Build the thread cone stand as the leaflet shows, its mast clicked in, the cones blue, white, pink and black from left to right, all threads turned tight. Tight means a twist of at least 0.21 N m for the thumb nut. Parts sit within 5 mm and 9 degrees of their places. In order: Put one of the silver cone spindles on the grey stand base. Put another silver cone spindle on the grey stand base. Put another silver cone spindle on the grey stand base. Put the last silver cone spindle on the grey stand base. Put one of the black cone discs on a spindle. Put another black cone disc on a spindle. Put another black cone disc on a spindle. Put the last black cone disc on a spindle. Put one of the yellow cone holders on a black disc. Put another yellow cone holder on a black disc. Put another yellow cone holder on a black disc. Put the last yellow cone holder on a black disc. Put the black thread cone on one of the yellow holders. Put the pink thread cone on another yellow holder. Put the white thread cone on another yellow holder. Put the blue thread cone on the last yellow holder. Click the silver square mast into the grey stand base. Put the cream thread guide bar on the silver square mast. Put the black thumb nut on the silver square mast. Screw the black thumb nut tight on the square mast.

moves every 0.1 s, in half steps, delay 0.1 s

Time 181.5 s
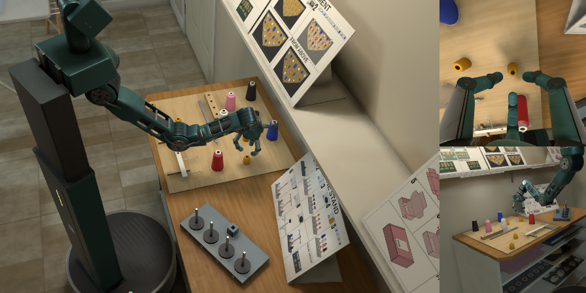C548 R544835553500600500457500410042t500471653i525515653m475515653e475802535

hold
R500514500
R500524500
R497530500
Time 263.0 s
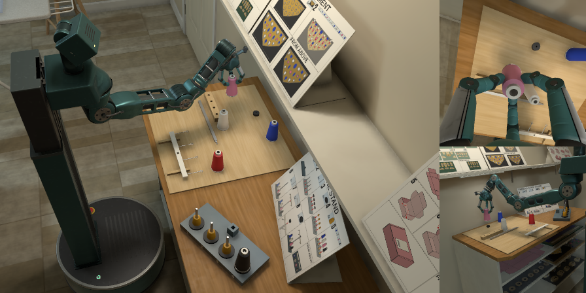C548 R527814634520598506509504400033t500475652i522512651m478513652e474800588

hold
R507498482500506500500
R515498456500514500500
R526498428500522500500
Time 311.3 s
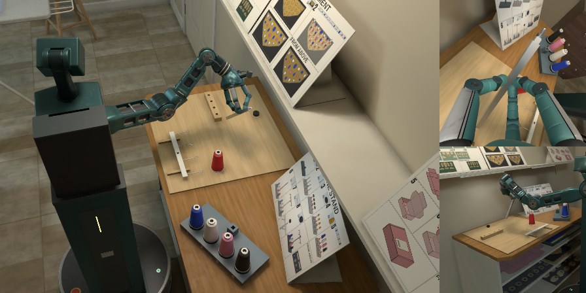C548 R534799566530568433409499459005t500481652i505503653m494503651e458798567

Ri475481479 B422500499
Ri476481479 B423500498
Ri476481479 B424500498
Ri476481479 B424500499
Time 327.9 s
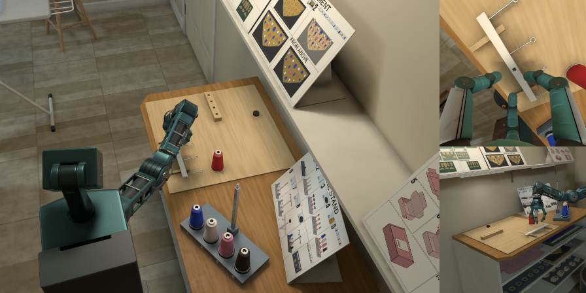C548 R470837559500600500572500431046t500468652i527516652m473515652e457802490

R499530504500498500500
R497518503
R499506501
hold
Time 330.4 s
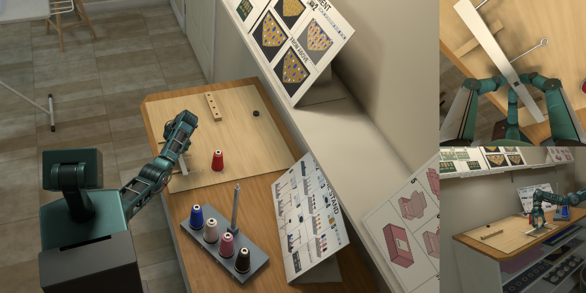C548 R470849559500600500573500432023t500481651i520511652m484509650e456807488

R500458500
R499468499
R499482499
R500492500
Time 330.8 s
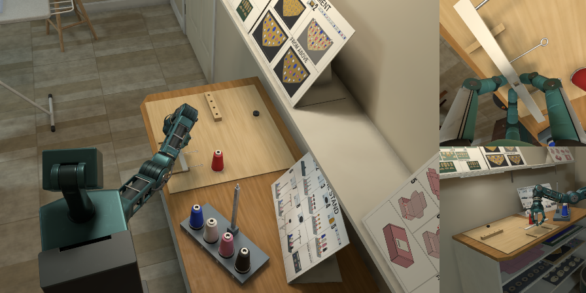C548 R470841559500600500573500432023t500481651i520511652m484509650e456803489

hold
hold
R501484496499504499500
R501468490499508499500
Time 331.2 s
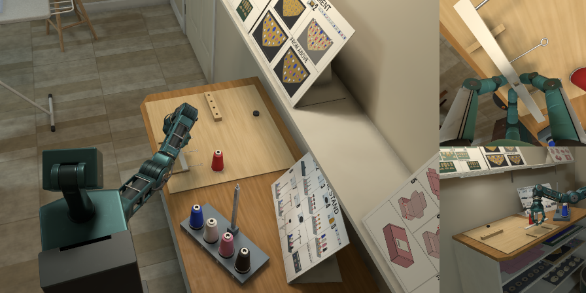C548 R470841559500600500573500431023t500481651i520511652m484509650e456803489

R500446480499512499500
R501434473499518499500
R500426469499520499500
R498430467499520499500
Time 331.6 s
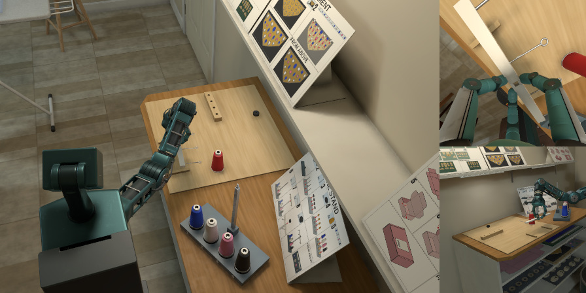C548 R470829555501600499565499424023t500481651i520511652m484509650e456803489

R500442472500518497500
R498460479499512499500
R498480487499506499500
hold
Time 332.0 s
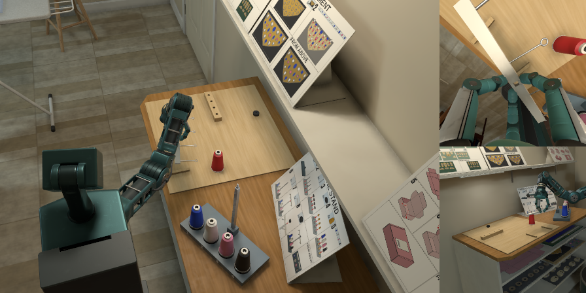C548 R470818549503600499556498417023t500481651i520511652m484509650e457802489

R500500500
R500500500499500501500
hold
R500500500
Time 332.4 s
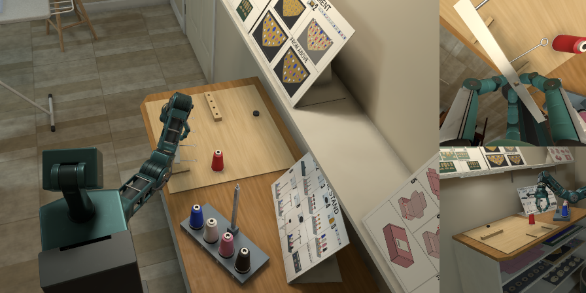C548 R470818549502600498556498417023t500481651i520511652m484509650e457802489

B504500500
B510500499
B518500499
B525500500
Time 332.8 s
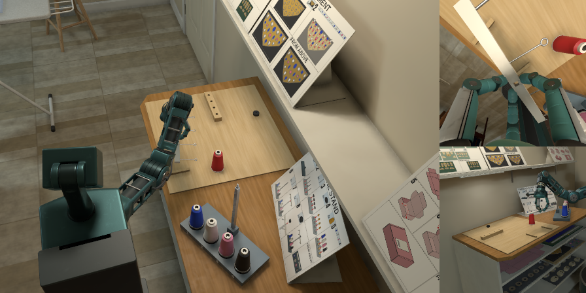C548 R470818551502600499556498417023t500481651i520511652m484509650e457802491

B533500501
B540500500
B547500499
B552500499
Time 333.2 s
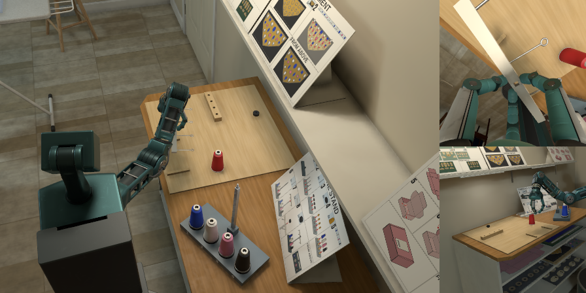C548 R466818565502600499556498417023t500481651i520511652m484509650e453802503

B557500498
B562500497
B566500497
B570500497
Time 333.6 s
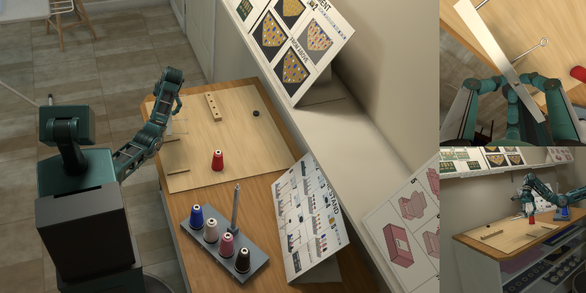C548 R458818591502600499555498417023t500481651i520511652m484509650e444802532

B573500496
B574500496
B575500496
B576500496
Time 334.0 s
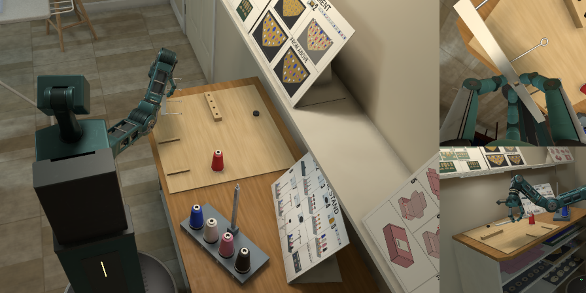C548 R450818620502600498554498416023t500481651i520511652m484509650e436802561

B575500496
B573500496
B571500496
B569500496
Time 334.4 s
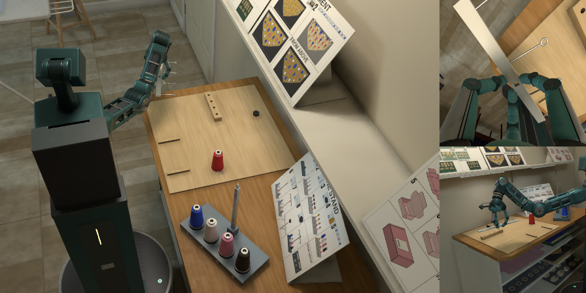C548 R444818646502600498553497416023t500481651i520511652m484509650e430802583

B565500496
B560500496
B555500497
B550500498
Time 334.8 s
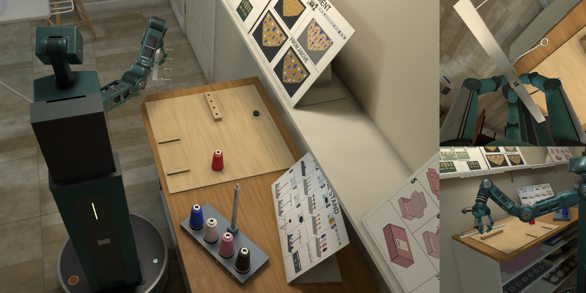C548 R438819671502600498553497415023t500481651i520511652m484509650e423802609

B544500498
B537500498
B530500498
B523500499
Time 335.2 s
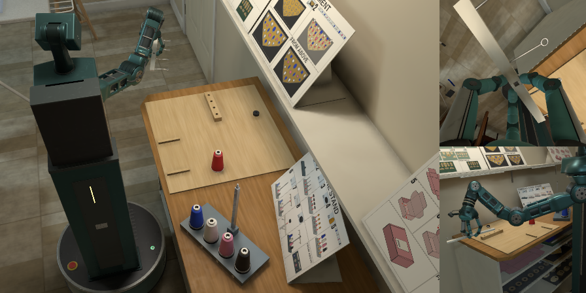C548 R434819687502600498552497415023t500481651i520511652m484509650e418802627

B515500499
B507500499
B502500498
B500500493
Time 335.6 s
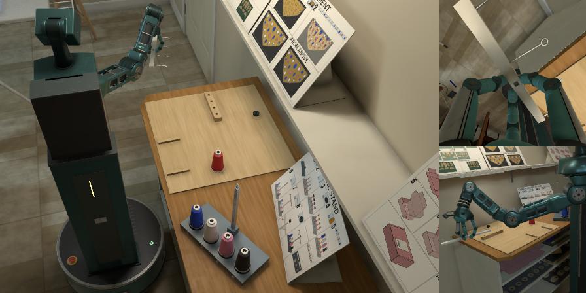C548 R433819692502600498552497415023t500481651i520511652m484509650e417802633

B500500485
B500500477
R501500501 B500500470
B500500464
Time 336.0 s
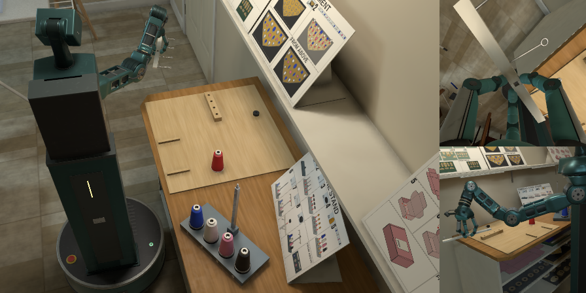C548 R440818690502600498548497412023t500481651i520511652m484509650e420802632

R503498497 B500500457
B500500451
B500500445
B500500440
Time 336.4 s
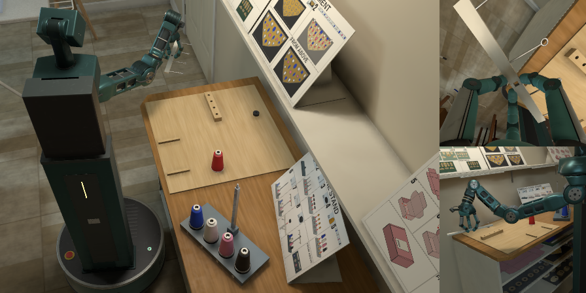C548 R459818681502600498536497407023t500481651i520511652m484509650e431802627

B500500435
R501500499 B500500430
B500500425
B500500421
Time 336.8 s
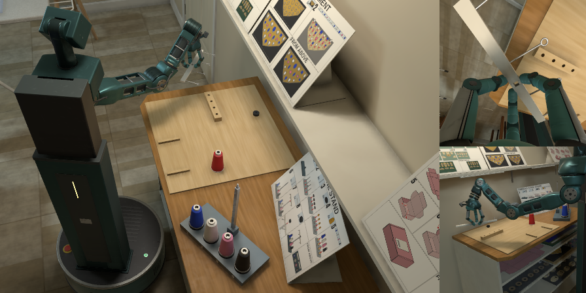C548 R487818661501600498515497401023t500481651i520511652m484509650e450802613

B500500419
B500500416
B500500414
B500500412
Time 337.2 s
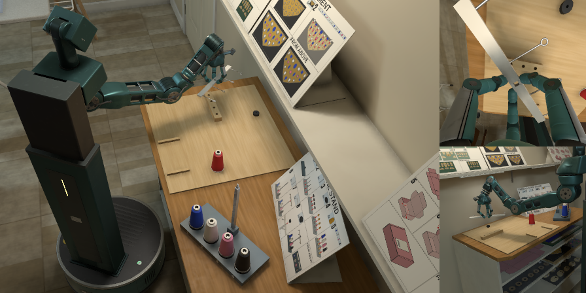C548 R513818633501600497491497400023t500481651i520511652m484509650e465802595

B500500411
B500500411
B500500412
R499498499 B500500412
